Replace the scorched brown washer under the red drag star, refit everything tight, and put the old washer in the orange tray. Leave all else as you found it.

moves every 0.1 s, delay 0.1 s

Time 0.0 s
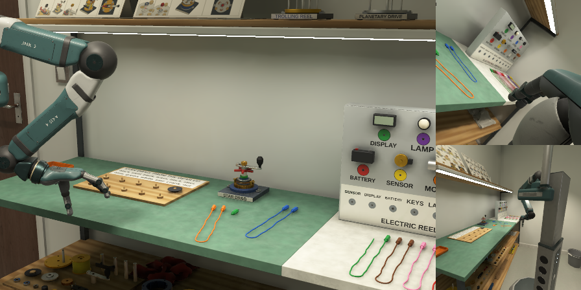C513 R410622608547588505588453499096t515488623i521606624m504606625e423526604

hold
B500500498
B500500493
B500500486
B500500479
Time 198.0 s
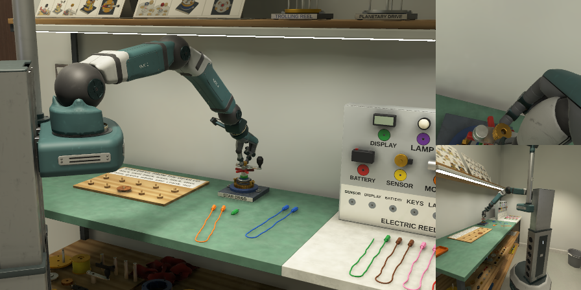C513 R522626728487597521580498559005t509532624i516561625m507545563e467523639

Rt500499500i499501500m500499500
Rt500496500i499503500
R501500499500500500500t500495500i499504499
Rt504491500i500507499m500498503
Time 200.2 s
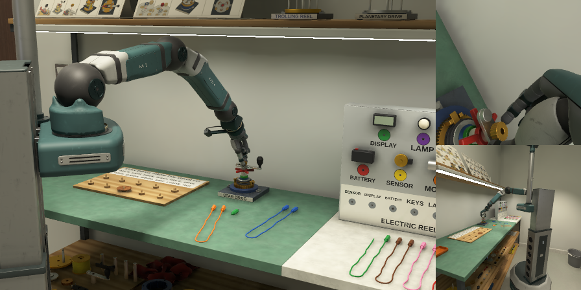C513 R522626728525597495527498596013t515527624i516566625m506544574e465524641

R500500500i500495500
Rt500499500
Rt501507498i501493498m500500499
Rt501517495i502486494m500500497
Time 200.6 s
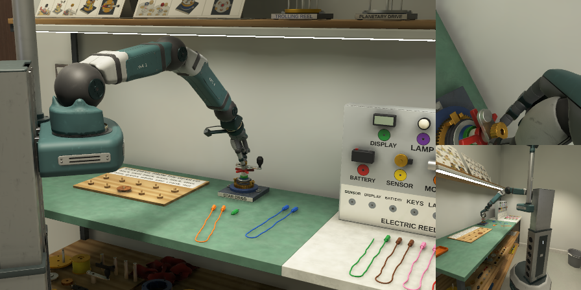C513 R522626728525597495527498596009t515528624i516562626m506544574e465524641

Ri502486494
Rt500510497i501492497m500500497
R500499500501503502500m500500497
R501499500502506505500t500509498m500500497
R502499500503510508500m500500497
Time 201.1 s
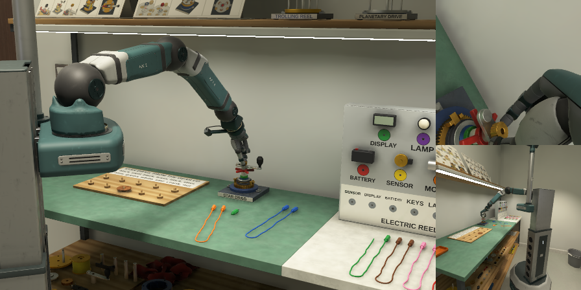C513 R522626728522597495530498595008t515530624i515562625m506544570e465524641

R502499500504513510500
R502499499505516511500t501510497m500500497
R503500499507519512500t502512497i501490497m500500497
R503500498508520512500t503512497m500500497
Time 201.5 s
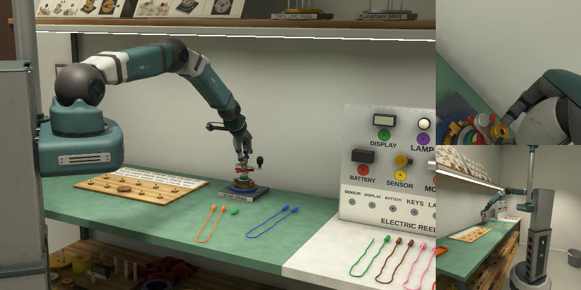C513 R522626728506600499550498587007t513530624i516561624m507544567e466525640

R502500497509520512500i502490497m500500497
R502500497510520511500t505513497m500501498
R501500497510518510500t506515496i502487496m500501498
R501500497509515508500t507517495i502485495
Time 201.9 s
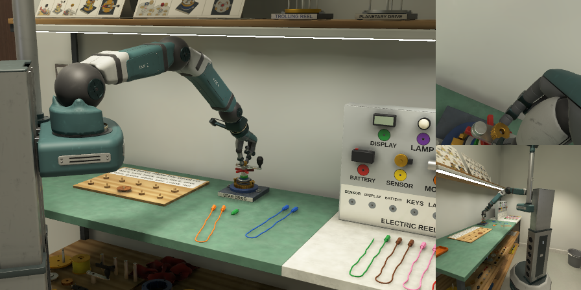C513 R522626727490599514574498567007t512531624i516561625m507545563e467524639

R501501498507511506500t505513496i501487496
R501501498504506503500t502504499i500496499m500500501
Rt501498500i500501500
Rt502496501i500503500
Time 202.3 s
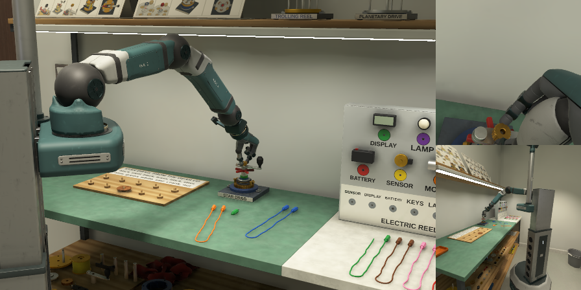C513 R522626727486596524582498557007t509531623i516562625m507545563e468523639

Rt502494501i500505500
Rt504493501i500506500m500499505
Rt503496500i499505500m500500506
Rt503498500m500500506
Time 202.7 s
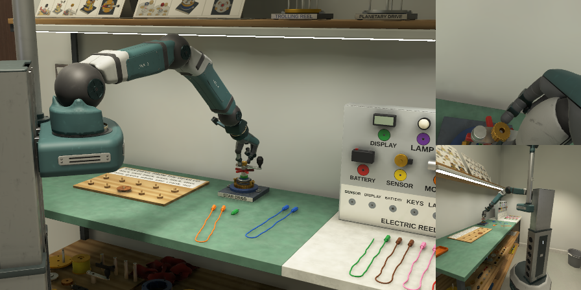C513 R522626727486596524582498557016t513525624i516568625m507544566e468523639

Rm500500505
Rm500500502
Rm500500502
Rm500500502
hold
R500498500
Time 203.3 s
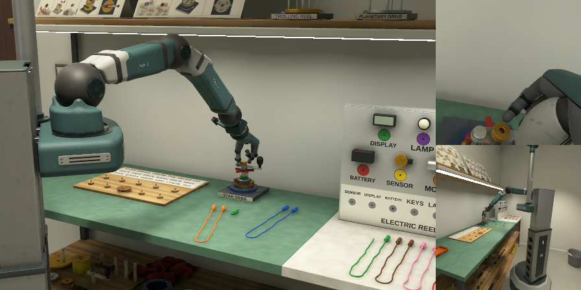C513 R522626727486596524582498557018t515524624i515570625m507544573e468523639

R500492500m500499501
R500484498
R498477492498497498500
R496471485495494497500t501497500i500504500
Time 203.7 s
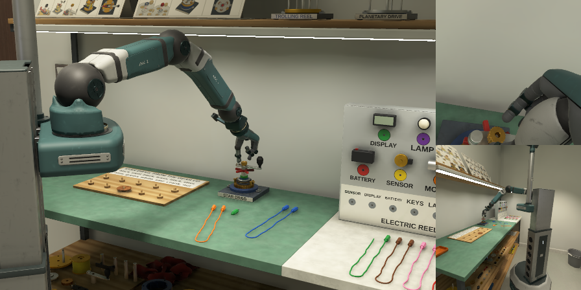C513 R522621726486596524582498557018t515524624i515570625m507544574e467520638

R494469481494492496500
R494470480494492495500t500497500i500503500
R495476484495493496500
R496483489496495497500
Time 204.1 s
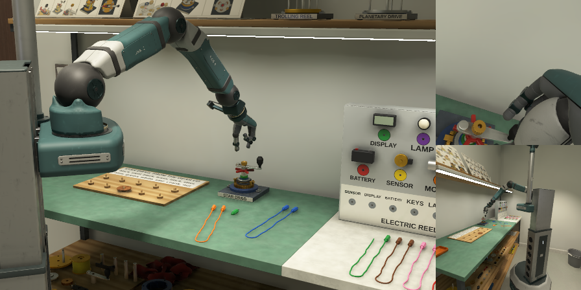C513 R520609718491599515575497566022t515521624i515573625m507543574e465505634

R498492494
R500497498499499500500
R500500500
hold
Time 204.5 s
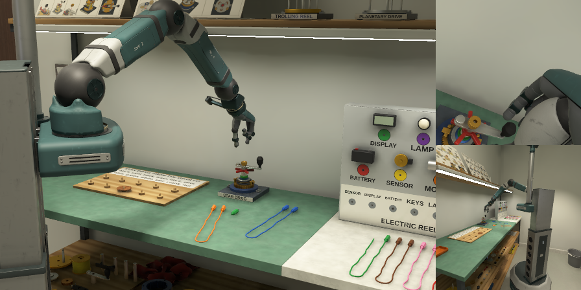C513 R520605716492599511573498569023t515521624i515573625m507543574e464500631

R498501500t500494500i500506500
R491503501500498500500t500487500i500513500
R482506502500496500500
R469510505499494499500
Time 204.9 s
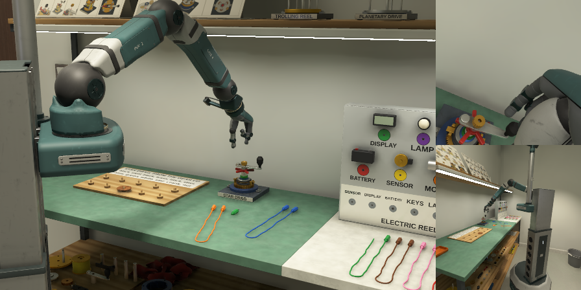C513 R517607716492599511571498570035t515513625i515582625m507543574e463500632

R457514506499491499500
R448517508499489498500
R442518508499488499500
R440519508499488499500
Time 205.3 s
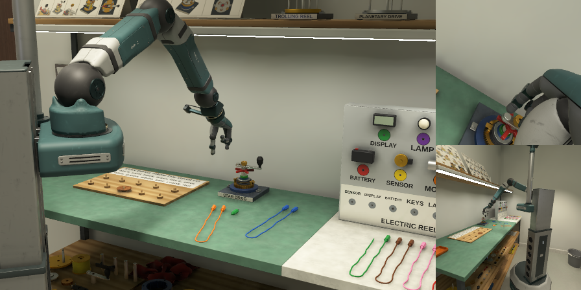C513 R498613719493599508561498579042t515508624i515586625m507543574e457499635

R440519509499487498500
R440519509499487498500
R440519509499487499500
R439519509499487499500
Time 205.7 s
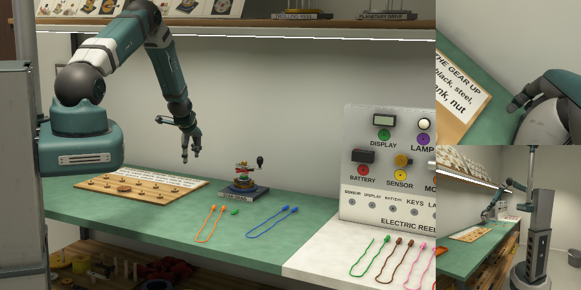C513 R472621722495600505544497590042t515508624i515586625m507543574e447500641

R439520508499487498500
R439519508499486498500
R439519508499486498500
R439519509500487498500
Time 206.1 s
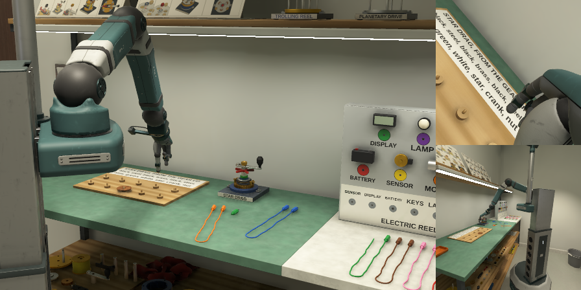C513 R446630726497600503524498597042t515508624i515586625m507543574e436504646

R440519508500487498500
R445518508500488498500
R451517506500489499500
R464515504500492499500
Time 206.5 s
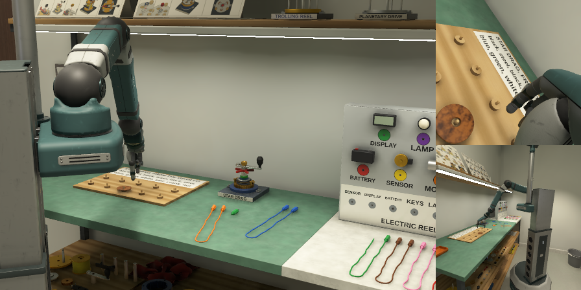C513 R422638729500600502505498600042t515508624i515586625m507543574e424511651

R476512503500496500500
R488507501
R496502500
R499500500501500500500
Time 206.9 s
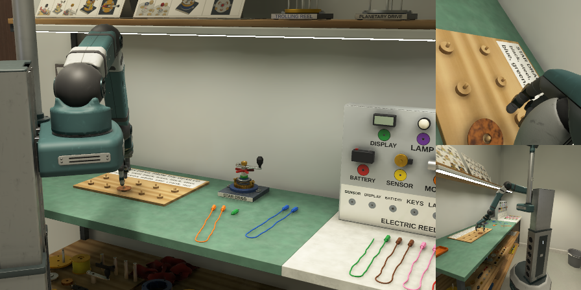C513 R413643730500600502499498600042t515508624i515586625m507543574e418516653

hold
hold
R500504500
R501509500
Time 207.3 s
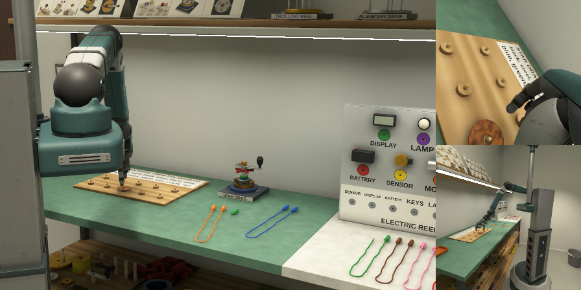C513 R413643730500600502499498600042t515508624i515586625m507543574e418516653

R501512500
R500513500
R500512500
R500510499t500507500i500494500
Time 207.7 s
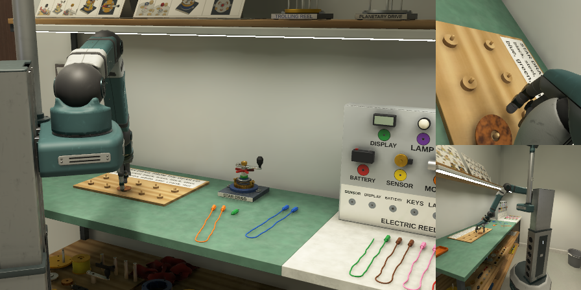C513 R413649730500600502499498600042t515508624i515586625m507543574e418521654

R500505500
R500502500
Rt500504500i500495500
Ri500495500
